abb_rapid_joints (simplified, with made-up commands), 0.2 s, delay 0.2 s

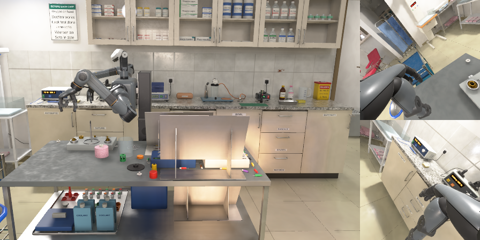R joints 66 117 -72 116 -110 75 -90, 439 -482 147, -1 0 -100, 39 -92 -1, 96, tips 17 -13 122, 29 106 123, 6 107 125, -18 107 121. L joints -32 62 75 116 89 -99 -4, 296 599 292, 0 0 -100, -100 -6 0, 39, tips 17 -9 124, 27 -85 125, 6 -44 75, -13 -40 67. Torso joints 625. Base. Camera -270 2323 656, -5 -97 -24, -100 4 2
T_ROB_R: MoveAbsJ [65.5,117.1,-72.4,116.0,-109.8,75.3,-90.2], v10, fine, tool0;
T_ROB_R: g_MoveTo 96.0;
T_ROB_R: Set_thumb [16.9,-12.7,121.9];
T_ROB_R: Set_index [29.1,106.0,123.5];
T_ROB_R: Set_middle [5.6,107.0,124.6];
T_ROB_R: Set_ring [-18.0,106.8,121.1];
T_ROB_L: MoveAbsJ [-32.4,62.1,75.4,115.6,88.6,-99.3,-3.7], v10, fine, tool0;
T_ROB_L: g_MoveTo 38.6;
T_ROB_L: Set_thumb [16.8,-9.1,123.8];
T_ROB_L: Set_index [27.0,-84.6,125.3];
T_ROB_L: Set_middle [5.6,-43.8,74.9];
T_ROB_L: Set_ring [-13.1,-40.3,66.8];
Set_torso [625.4];
Set_base [0.0,0.0,0.0];

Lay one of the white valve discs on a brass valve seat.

T_ROB_R: MoveAbsJ [65.6,117.2,-72.3,116.1,-109.8,75.4,-90.2], v10, fine, tool0;
T_ROB_L: MoveAbsJ [-35.6,57.8,79.2,108.1,80.6,-98.6,-7.3], v300, fine, tool0;
T_ROB_L: g_MoveTo 37.7;
T_ROB_L: Set_thumb [16.8,-9.8,123.9];
T_ROB_L: Set_index [27.0,-81.9,125.3];
T_ROB_L: Set_middle [5.6,-43.8,75.0];
T_ROB_L: Set_ring [-13.1,-39.3,66.8];
Set_torso [624.5];
